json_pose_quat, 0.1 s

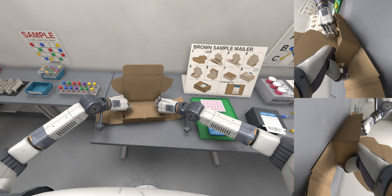R 571 -52 28, 77 18 -61, -18 98 6, 0, tips 15 39 123, 22 51 124, 4 52 124, -12 53 121, -27 52 109. L 530 167 33, 51 8 -86, -21 98 -4, 18, tips 19 -21 106, 18 -64 108, 7 -43 73, -10 -41 72, -21 -40 58. Base. Head 3 50. Camera 126 5 619, 64 4 -77, 6 -100 0
{"right": {"position": [0.571, -0.052, 0.028], "rotation": [0.438, -0.068, 0.894, 0.067], "gripper": 0.000, "thumb": [0.015, 0.039, 0.123], "index": [0.022, 0.051, 0.124], "middle": [0.004, 0.052, 0.124], "ring": [-0.012, 0.053, 0.121], "little": [-0.027, 0.052, 0.109]}, "left": {"position": [0.530, 0.167, 0.033], "rotation": [0.267, -0.108, 0.957, 0.010], "gripper": 0.018, "thumb": [0.019, -0.021, 0.106], "index": [0.018, -0.064, 0.108], "middle": [0.007, -0.043, 0.073], "ring": [-0.010, -0.041, 0.072], "little": [-0.021, -0.040, 0.058]}, "base": [0.000, 0.000, 0.000], "head": [0.061, 0.878]}

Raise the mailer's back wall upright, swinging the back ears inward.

{"right": {"position": [0.571, -0.052, 0.025], "rotation": [0.438, -0.067, 0.894, 0.068], "thumb": [0.018, 0.065, 0.111], "index": [0.020, 0.038, 0.118], "middle": [0.005, 0.046, 0.121], "ring": [-0.012, 0.050, 0.120], "little": [-0.026, 0.051, 0.108]}, "left": {"position": [0.522, 0.168, 0.069], "rotation": [0.219, -0.131, 0.967, -0.004], "gripper": 0.020, "thumb": [0.019, -0.019, 0.105], "index": [0.018, -0.068, 0.108], "ring": [-0.010, -0.041, 0.075], "little": [-0.022, -0.040, 0.060]}}
